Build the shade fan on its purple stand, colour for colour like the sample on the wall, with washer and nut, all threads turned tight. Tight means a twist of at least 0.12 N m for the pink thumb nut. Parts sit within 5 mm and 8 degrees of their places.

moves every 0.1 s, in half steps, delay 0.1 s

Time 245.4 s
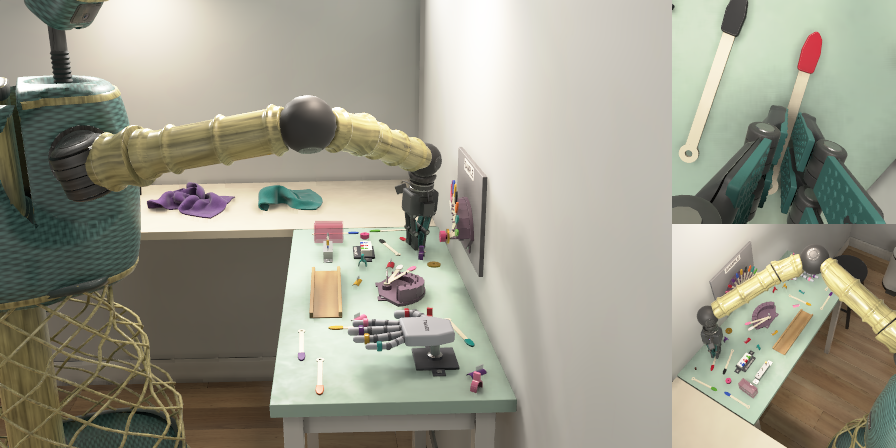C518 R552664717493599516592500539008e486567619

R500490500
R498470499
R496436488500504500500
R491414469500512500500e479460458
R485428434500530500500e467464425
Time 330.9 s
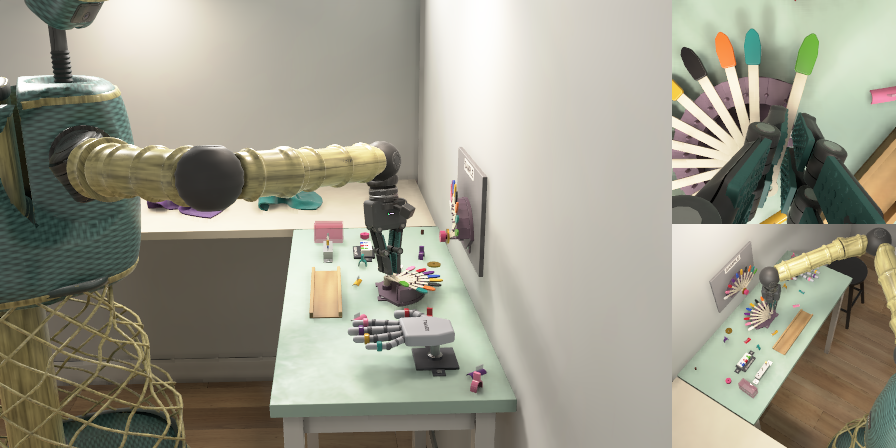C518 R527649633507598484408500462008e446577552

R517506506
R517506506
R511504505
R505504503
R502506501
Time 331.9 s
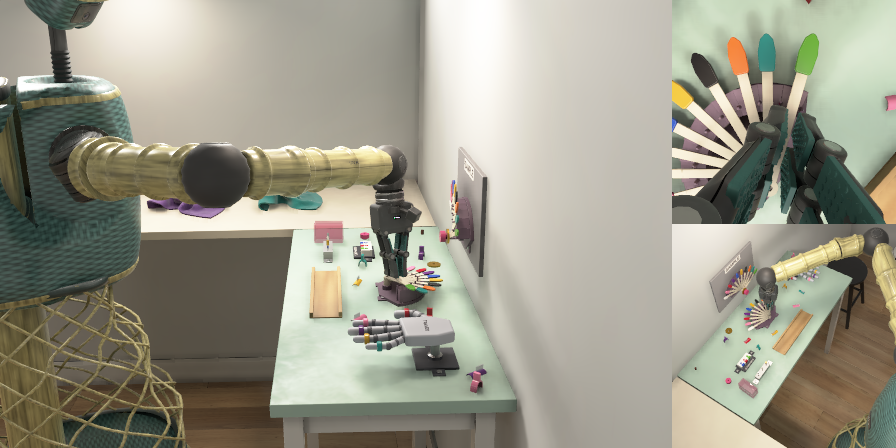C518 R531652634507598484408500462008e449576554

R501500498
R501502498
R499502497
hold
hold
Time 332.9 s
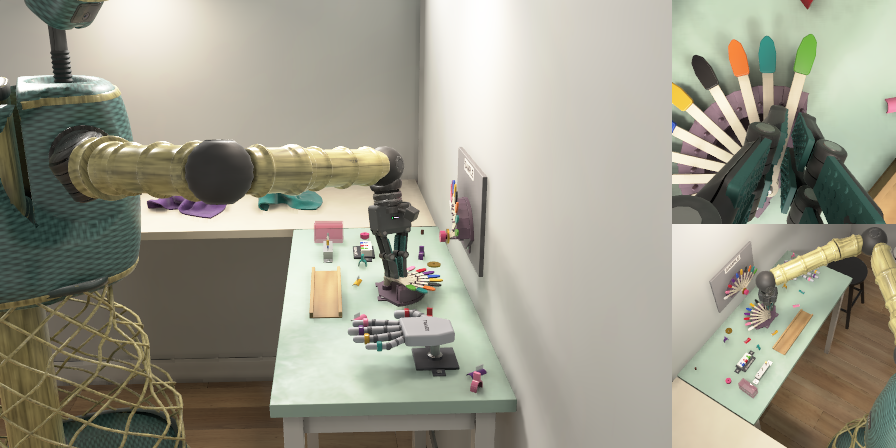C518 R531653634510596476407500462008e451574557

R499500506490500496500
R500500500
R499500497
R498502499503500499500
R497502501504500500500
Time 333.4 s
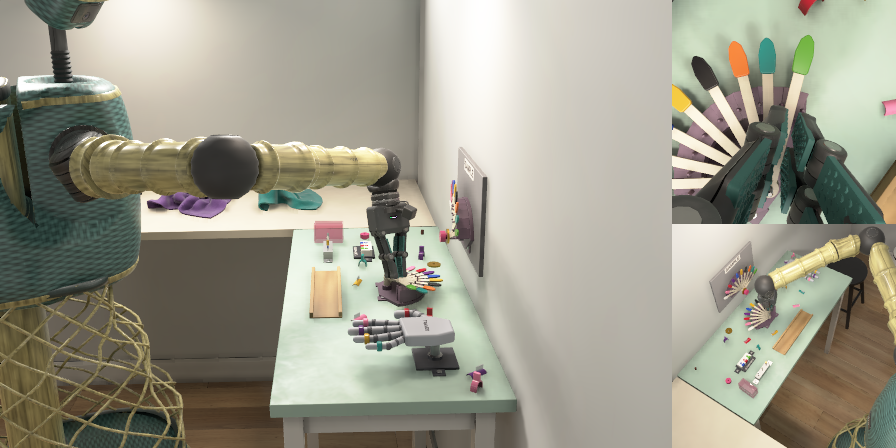C518 R531653634511595472407500462008e451574558

R499504502505500503500
R501504498507500504500
R502506497513500506500
R501508498517500506500
R500506500512500503500
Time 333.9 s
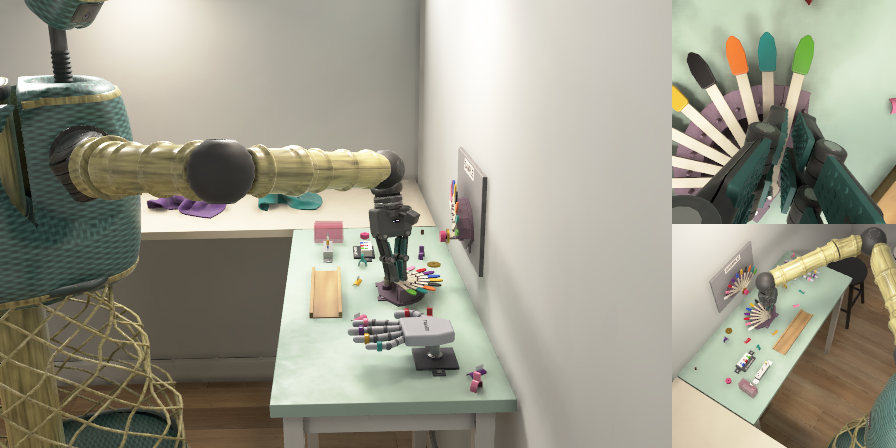C518 R531655634507598482407500462008e449576555

hold
hold
R500502500500500500508
hold
hold
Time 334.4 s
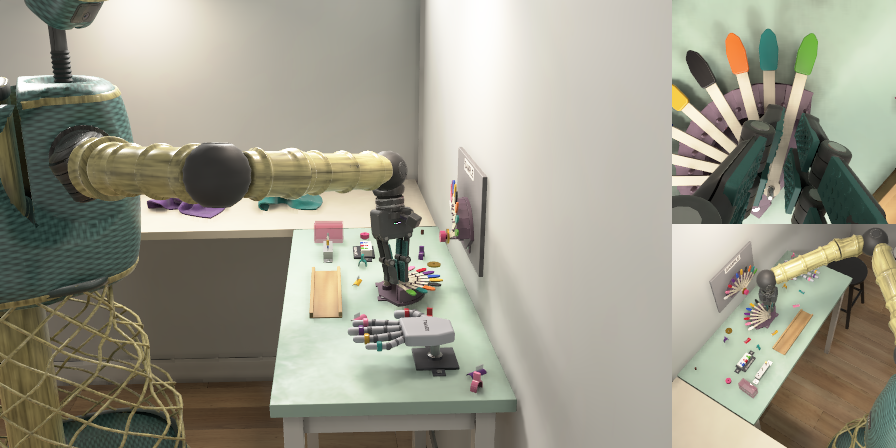C518 R531655634507599484408500462016e449576555

R497500501
R499498502
R499484502
R499470509e504498505
R503462544502504501500e523488524
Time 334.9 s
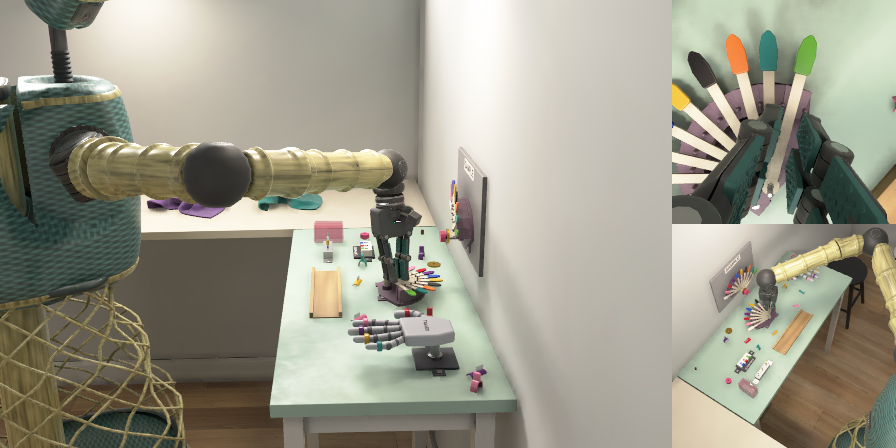C518 R531652634507598484407500462016e449576555

R511464585503508502534
R519478613505512503500
R524490624508516503500
R534496623511520502500e566484586
R546498616512522503500e564492590
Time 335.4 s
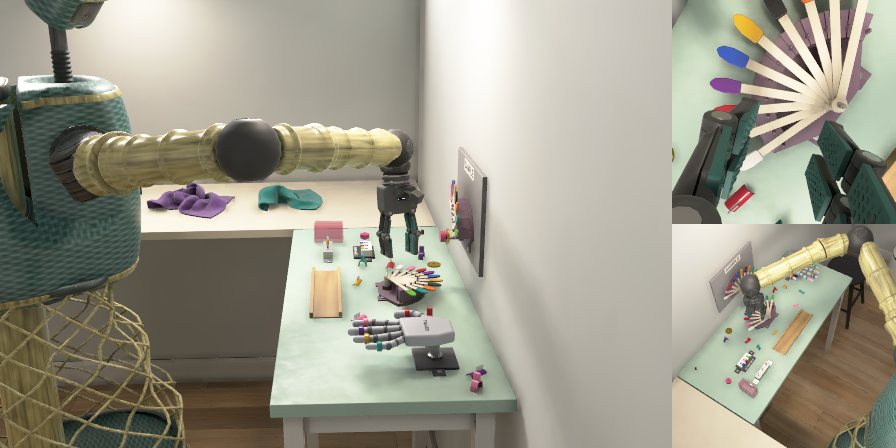C518 R537647662503599489403500474050e464568574

R564502606515526502500e558496588
R575502594513526501500e552500587
R572508569512520500500e543508574
R564516545510514499500e532512555
R540524518506508499500e517512529
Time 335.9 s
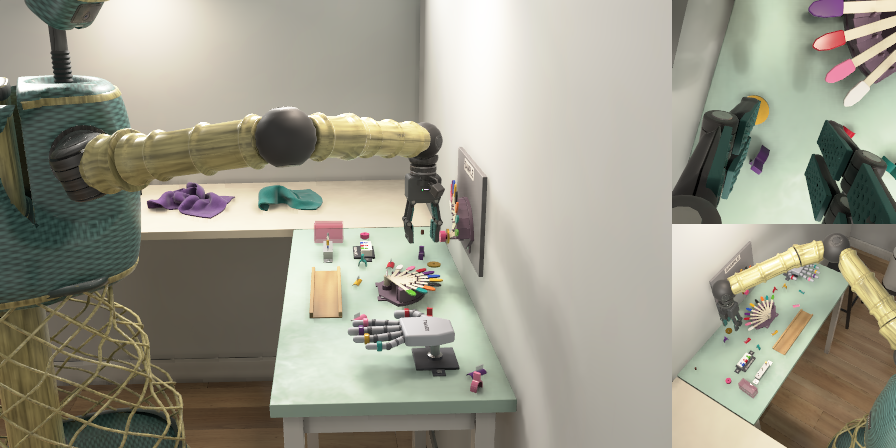C518 R555649684499600499400499494050e478569595

R518522504e506512509
R504514498
hold
hold
hold
R506512499
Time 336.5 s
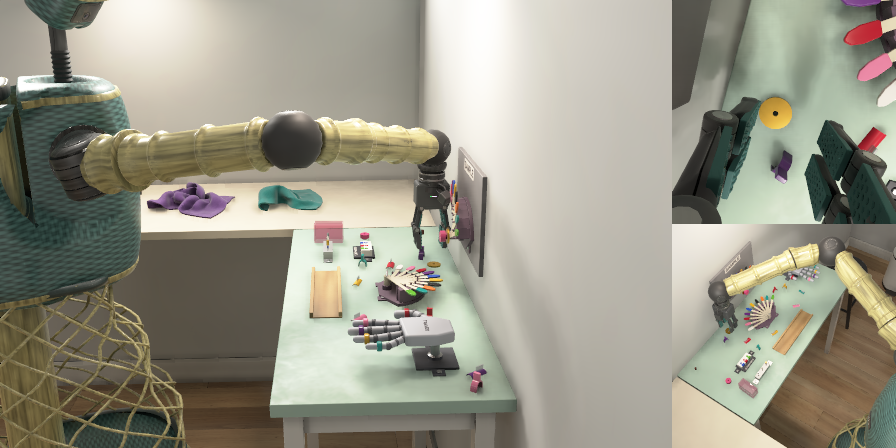C518 R557652684500600500400500495050e479571597

R509528496
R508548498
R503558499e505526503
R500546500e503524499
R498526499
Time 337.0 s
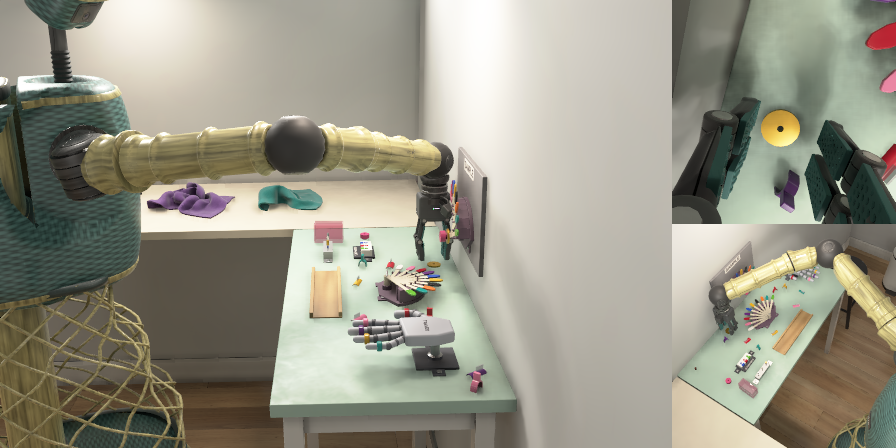C518 R559663684499600500400499495050e480575598

R497512501
R499506502
hold
hold
R500504500500500500490
R500504500500500500490
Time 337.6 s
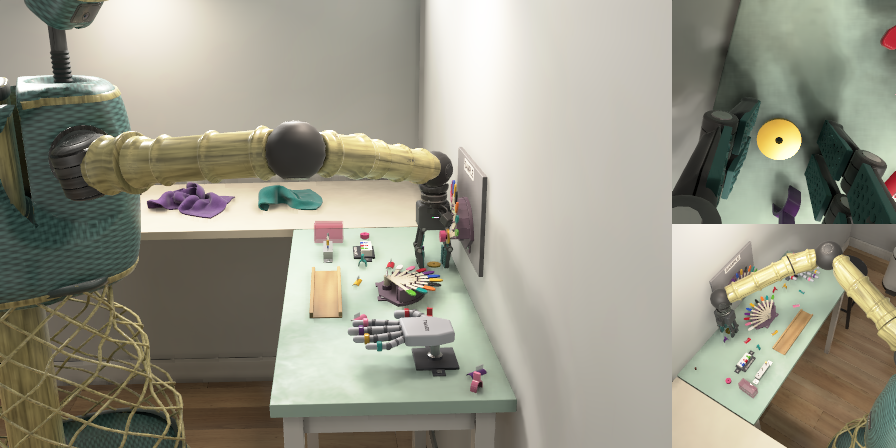C518 R559665683500600500400500495050e480576598

R500504500500500500490
R499504502500500500490
R499504502500500500490
R500506500500500500490
R500506500500500500490
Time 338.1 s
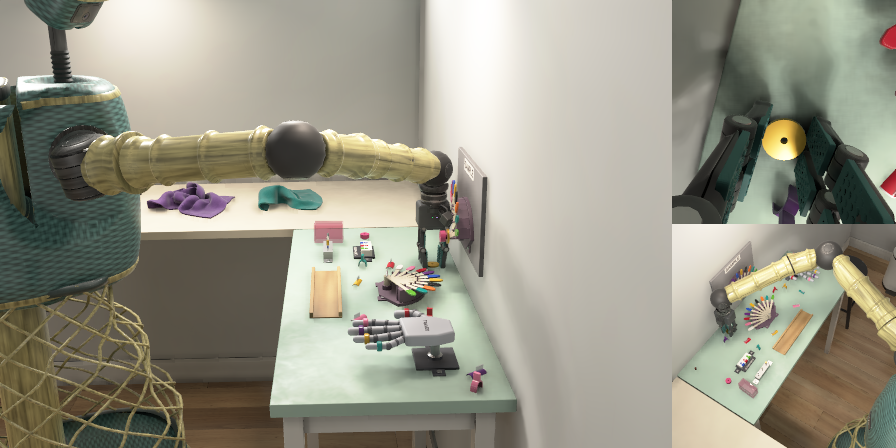C518 R559665683500600500400500495031e480576598

R500506500500500500490
hold
hold
R500490500
R497470501
R490434501e490476486
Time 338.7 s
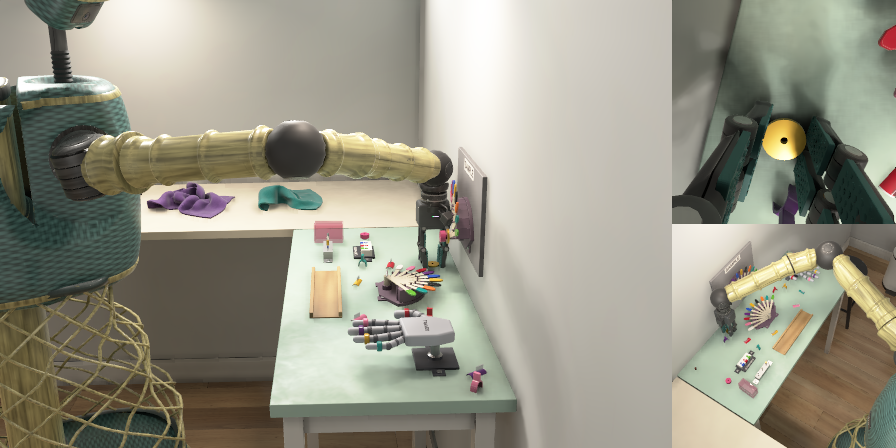C518 R559663683500600500400500495030e480574598

R473412497500496500500e483468475
R445424482500472500500e470470450
R421454460499446502500e458486427
R423482438499422502500e451506413
R436496422499408502500e448514413
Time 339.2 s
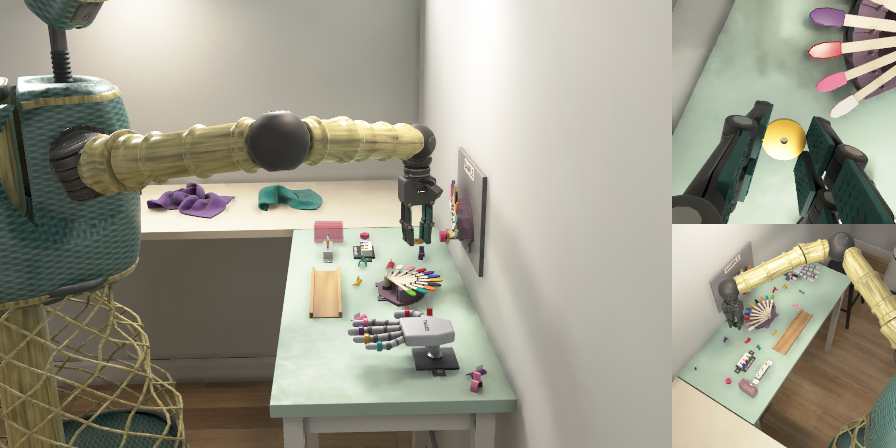C518 R544647675501600500408501460030e471570582

R452502406499404502500e444522413
R464500395499406502500e438526411
R476500395499422502500e442526423
R486502406499442502500e452522441
R493506425499460502500
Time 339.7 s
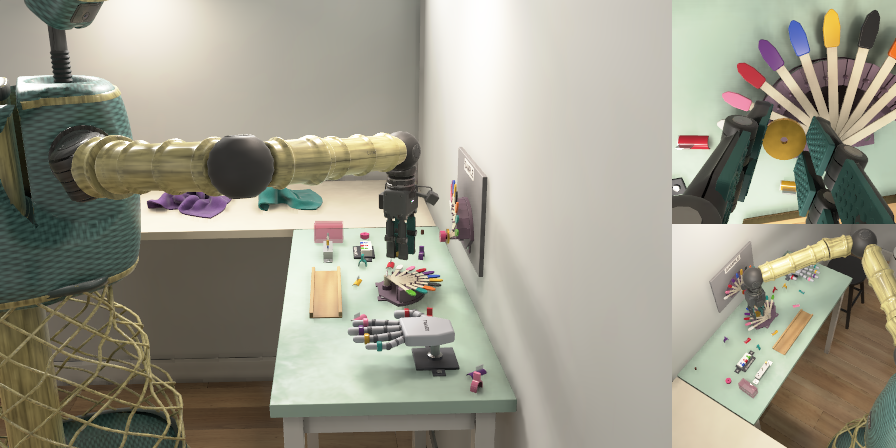C518 R535648650500600501461501408030e455576561

R496510443497474501500
R498512466498486499500
R500512486
R499506497500498500500
hold
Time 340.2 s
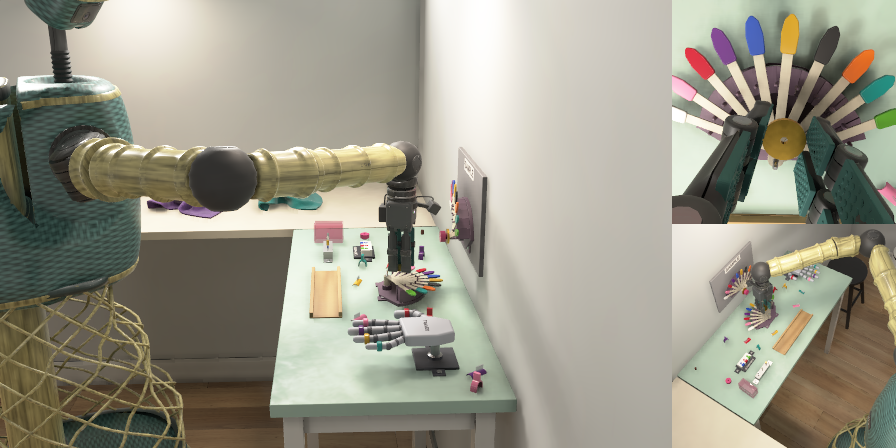C518 R535651641500600500473500404030e451578556

hold
R478500505
R459502510
R459504510
R471504508
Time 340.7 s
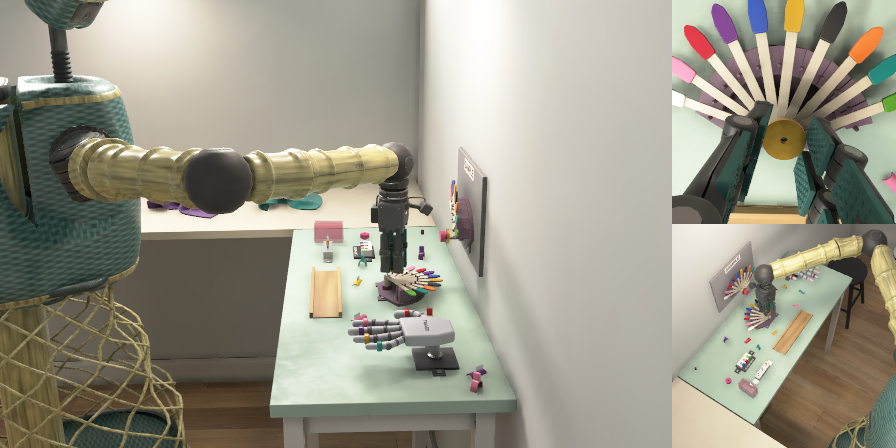C518 R529651642501600500473501404030e448579554

R487506506
R496506502
hold
R500500500
R499500502
hold
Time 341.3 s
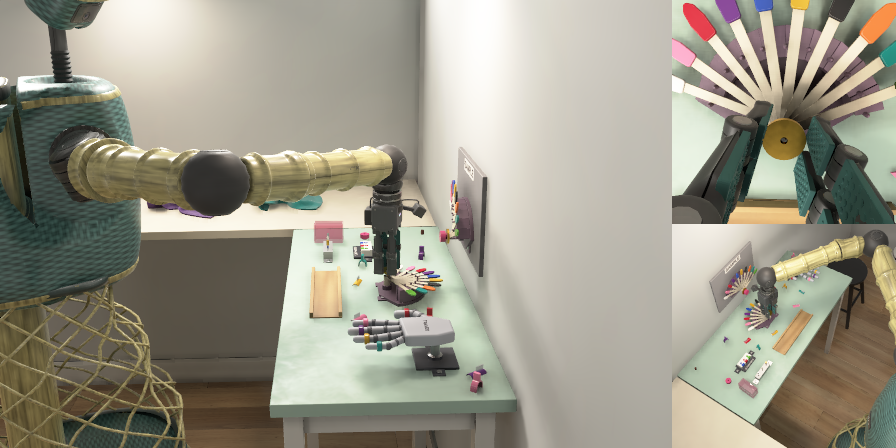C518 R527652643500600501473501404030e448579553

R499502502
R501502503
R503502502
R503500499
hold
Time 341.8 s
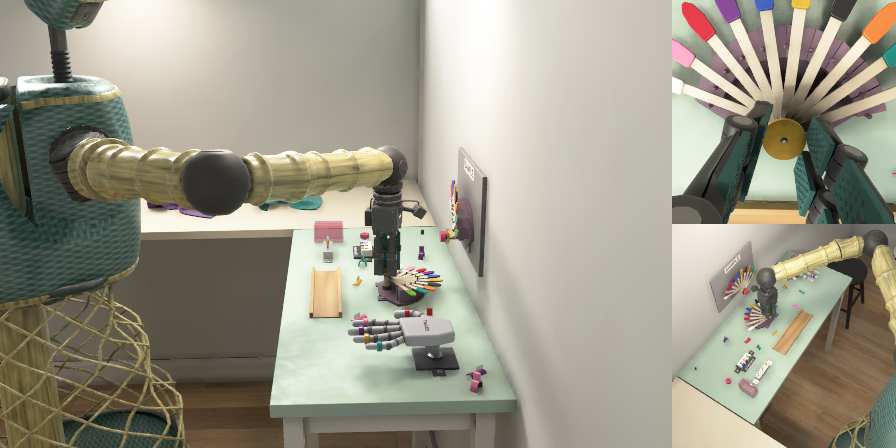C518 R527653643500600501473500404030e448579554

R503500499
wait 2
R500500500498500496500
R497502501497500493500
R497506501498500492500
R497508501498500492500
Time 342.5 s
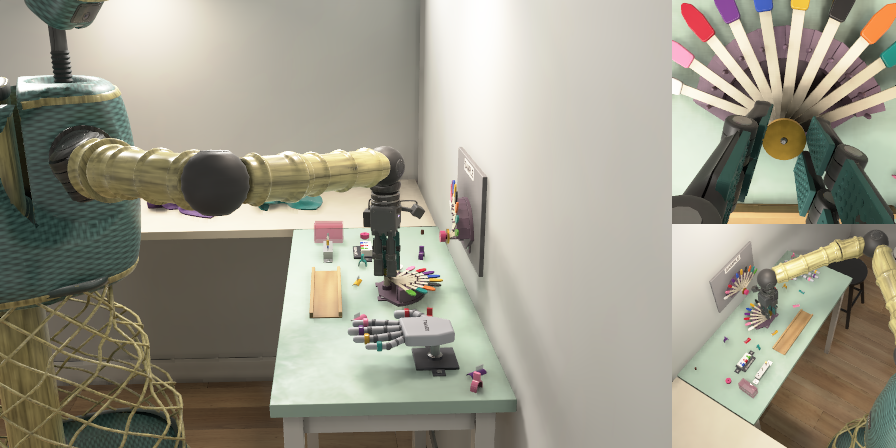C518 R527654643503600499474500404030e448579553

R496506502498500492500
R496504502
R500502500
R503500499
R500500500
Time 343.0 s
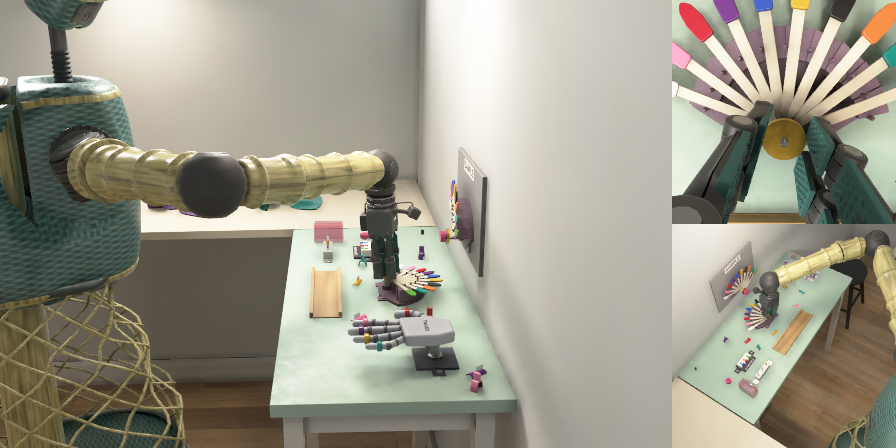C518 R527655643507600498474500404030e447580552

R497500501501500503500
R499500502
R502502501500500504500
R502500501502500508500e505506503
R502500501504500509500
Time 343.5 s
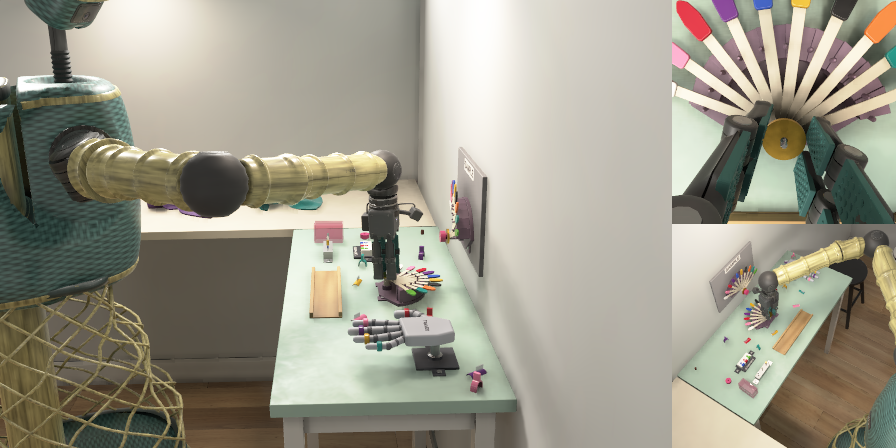C518 R527655643503600499474500404030e448580553

hold
R499500502501500503500
hold
hold
R500502500500500500511
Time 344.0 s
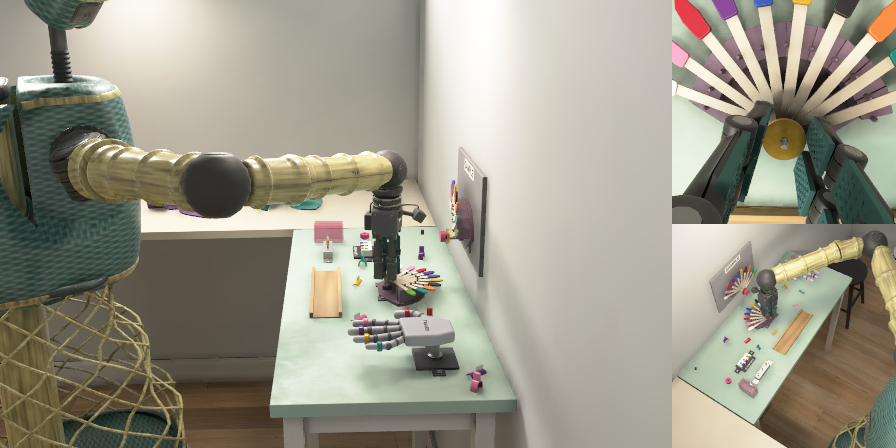C518 R527655643500600500473500404030e448580554

R500500500
hold
hold
R499498502
R499484502
R499468509500496500500
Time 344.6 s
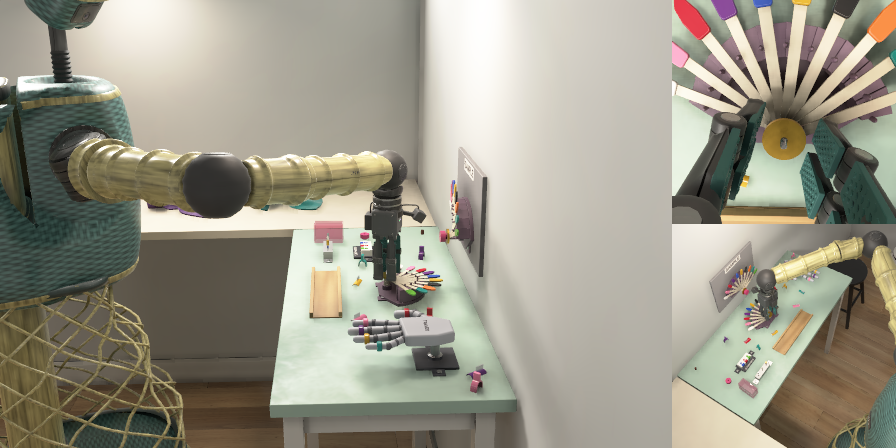C518 R527655643500600500473500404042e448580554

R496460545500480500500
R491462586500460500493
R489478616498440499500e556474561
R487492626498428499500e563480573
R486498628500420500500e565484581
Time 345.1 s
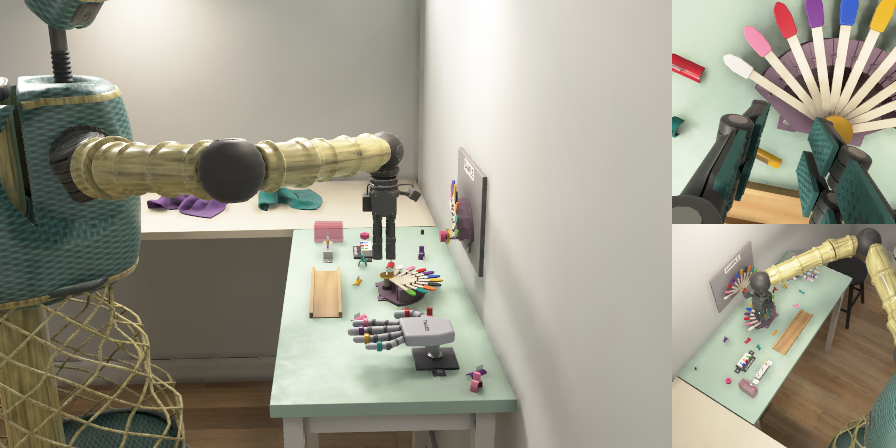C518 R525647662500600500508500400035e460574566

R488498629502414501500e561480583
R488500629502410501500e560482589
R487500631500408500500e558486595
R486500628500408500500e554492598
R488498629503410499500e549494599
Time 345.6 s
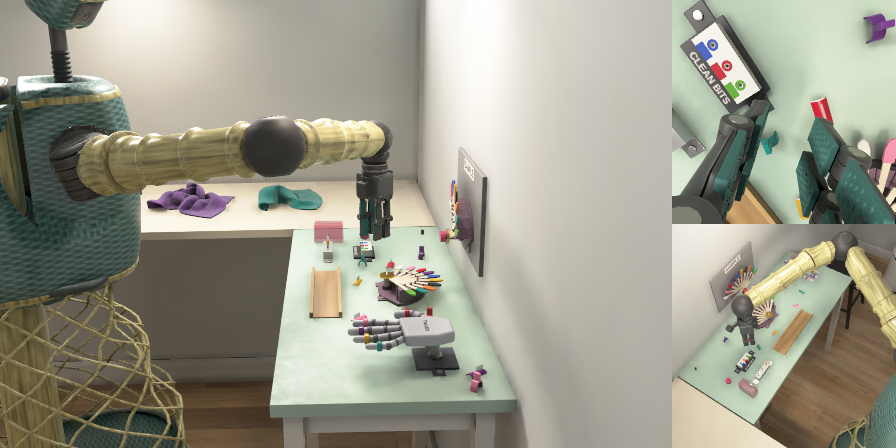C518 R522647696500600499578500438035e476570591

R488500629503414499500e545498601
R487500626501420498500e542500606
R487504622500430500500e537504603
R489514609500442500500e529506594
R495522572501464498500e519512564
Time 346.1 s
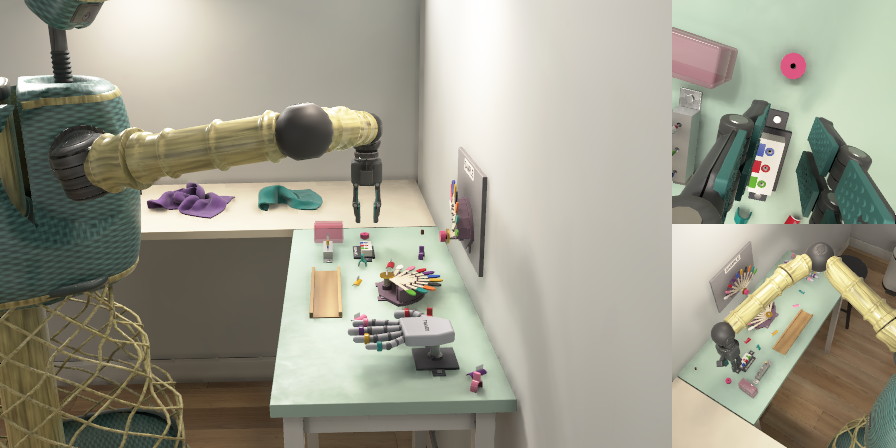C518 R519648730499600499600501507035e486570619

R496528533501484498500
R500520507
hold
hold
hold
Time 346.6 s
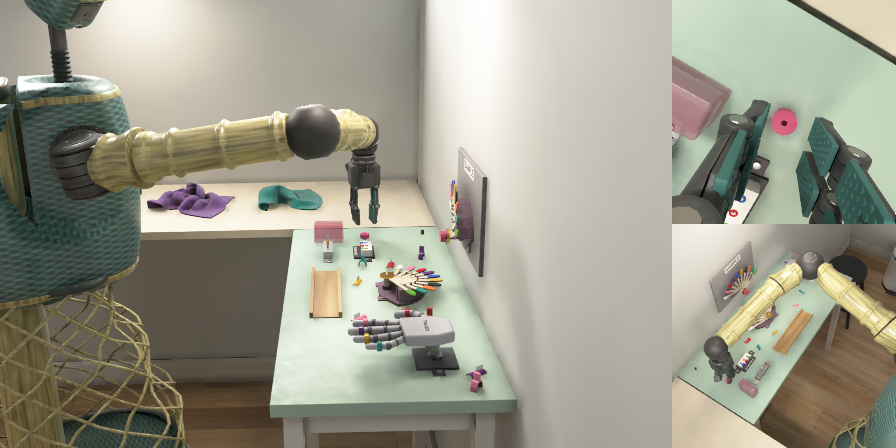C518 R519653737500600500598500519035e488572624

hold
hold
R499500497
hold
hold
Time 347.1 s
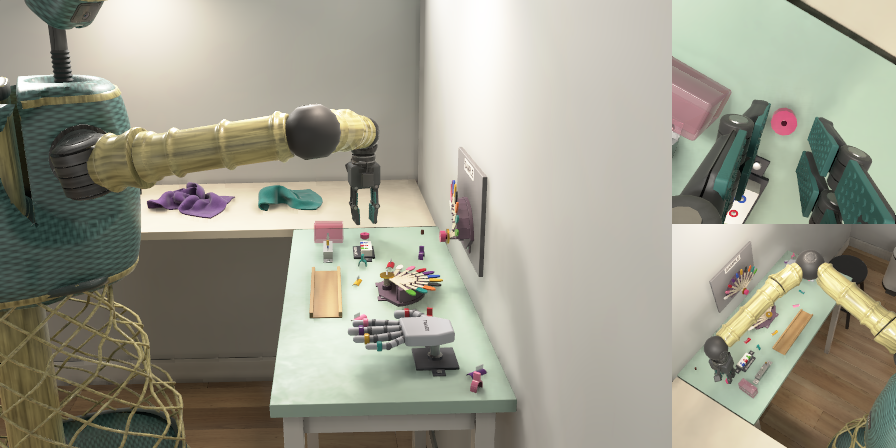C518 R519653737500600500598500518035e488572623

hold
R500514500
R501532503
R501548503e505528503
R499552502
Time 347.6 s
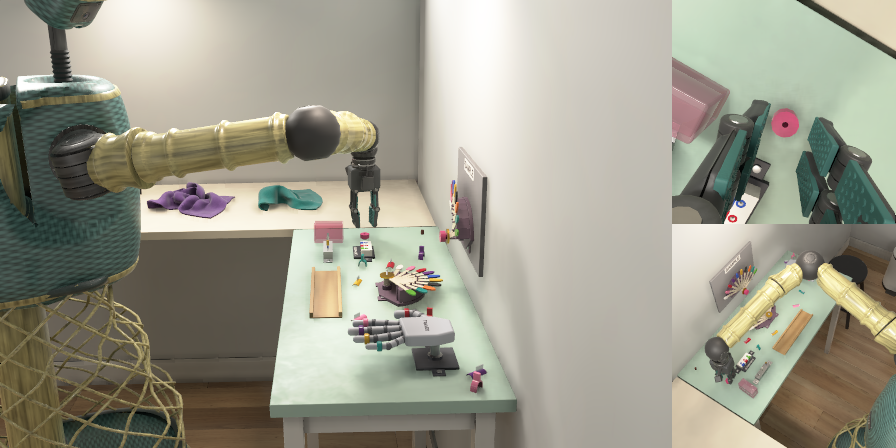C518 R519657737500600500598500518035e488575624

R500542500
R500524500
R499512502
R499506502
R500506500
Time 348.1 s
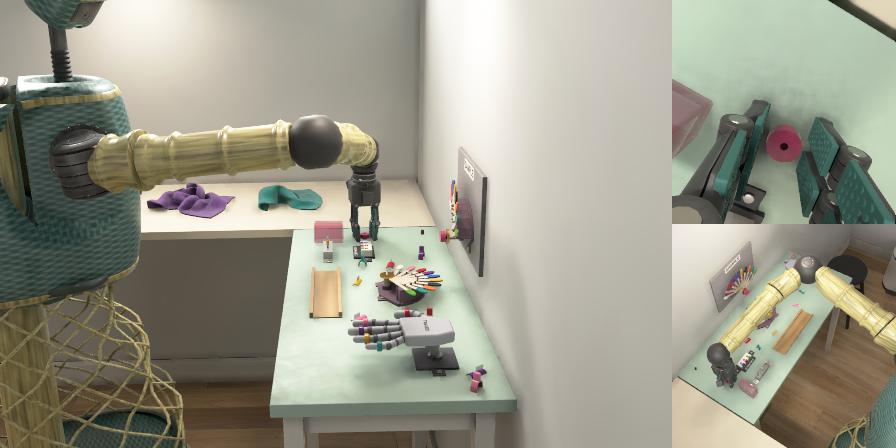C518 R519665737500600500598500518035e489577624

R500506500500500500466
hold
hold
hold
hold
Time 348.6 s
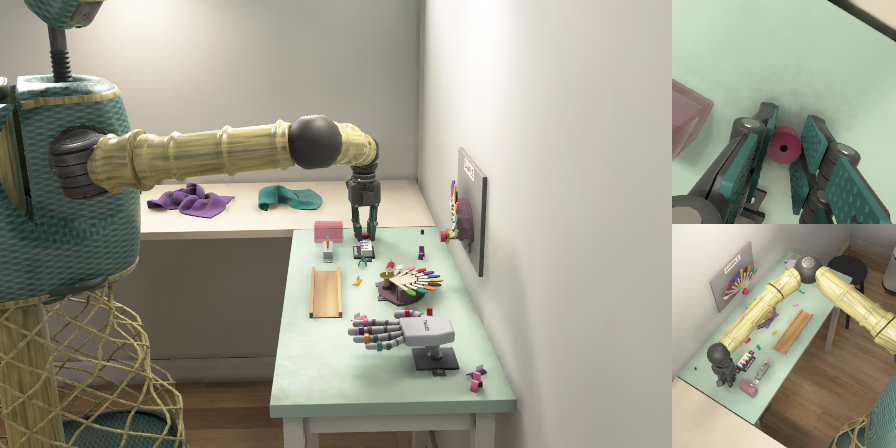C518 R519665737500600500598500518022e489577624

hold
R500490500
R501470498
R500434488500496500500e491472480
R499412471500488500500e487472464
R501426434500468500500e479476432
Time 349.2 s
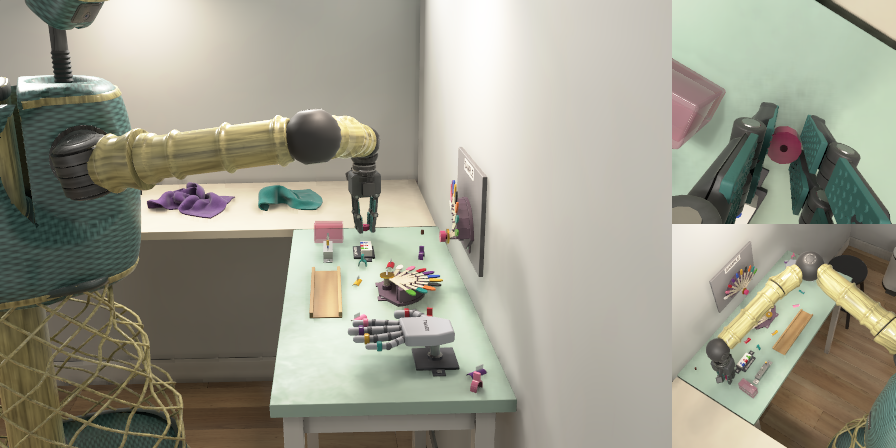C518 R519653734500600500597500522022e487573620

R504454403499450502500e472488409
R505482383499436502500e466506396
R504494377499428502500e459510392
R505500376499422502500e455516394
R504500377498416499500e450516395
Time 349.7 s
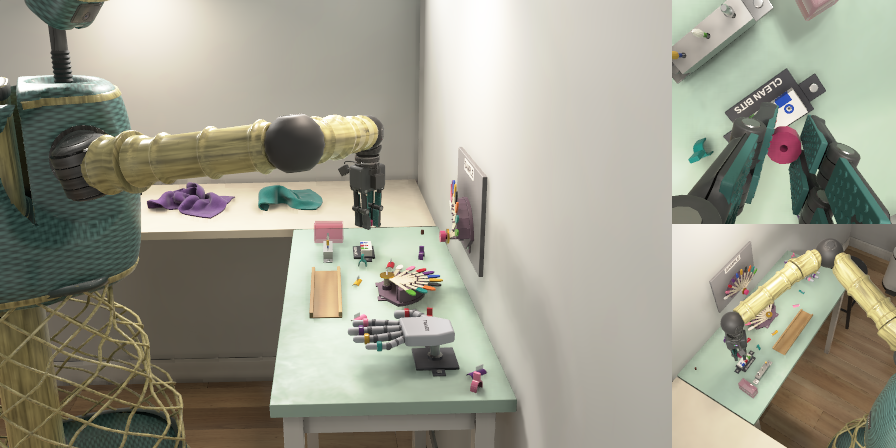C518 R520647704500600501568500573022e477573593

R504500380498416499500e449520404
R503500382497416501500e445522407
R503500382499416502500e442522412
R504500380499414502500e436518413
R504498377498418499500e433518418
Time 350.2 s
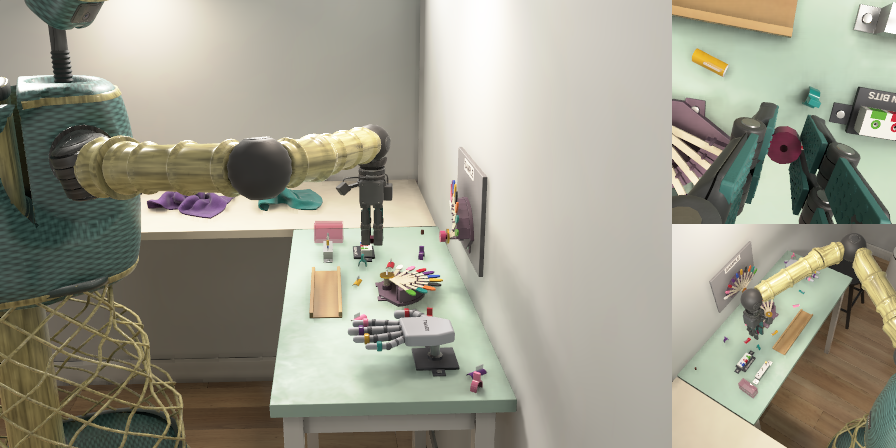C518 R521647671500600501496499600022e461579567

R503498382498424499500e435522426
R502500391497432501500e440524437
R504502403497444501500
R502506421499458502500
R501508442500472500500
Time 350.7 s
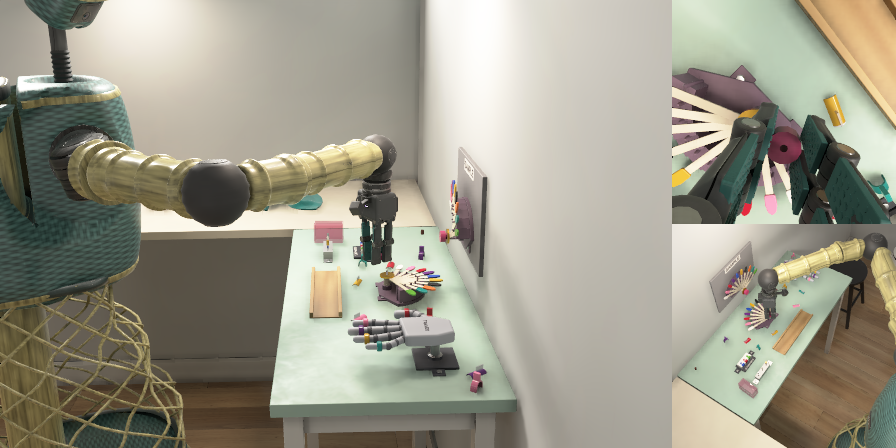C518 R522648643500600500442500582022e446584551

R501512465498484499500
R501514484498492499500
R500510496
hold
R499498502500500500500
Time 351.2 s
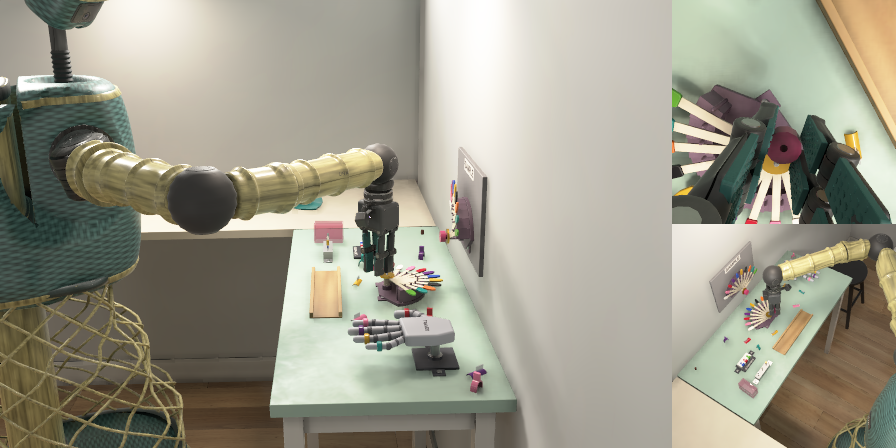C518 R522651638500600500436500577022e443585548

hold
hold
hold
R499498502
R498498503
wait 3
R513500513
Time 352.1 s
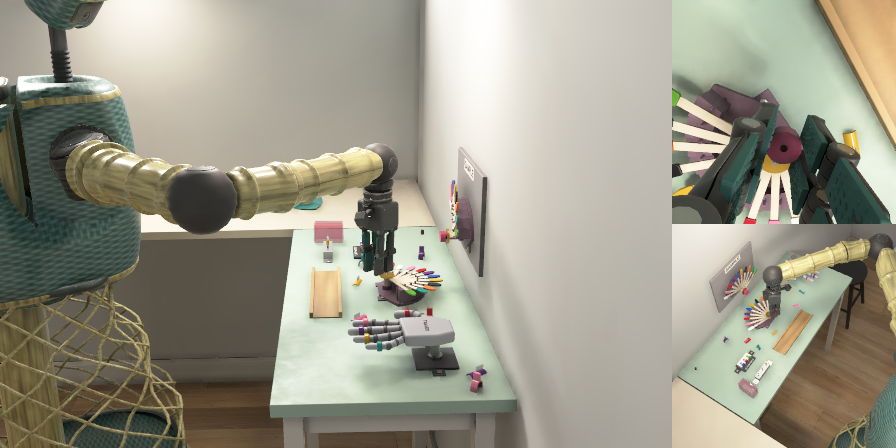C518 R522651639500600500436500577022e443585548

R527502524
R526504526
R515504517
R505504508
R501504503
